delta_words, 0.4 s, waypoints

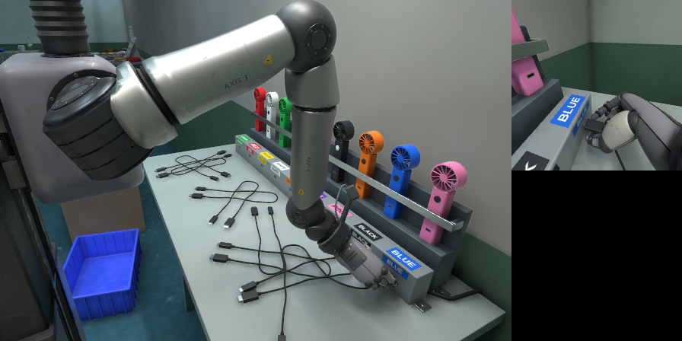R 250 429 446, 67 69 29, 33 8 -94, 11, tips 5 23 102, 13 56 106, 6 38 53, -8 36 47. Base. Camera 1269, 0 43 90, 100 -1 0

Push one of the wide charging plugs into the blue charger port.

R left 26 down 3 near 12 tipnear 4 ccw 6 tipright 2 open 1t506499502i500501500m500500505r500498507 B500500500
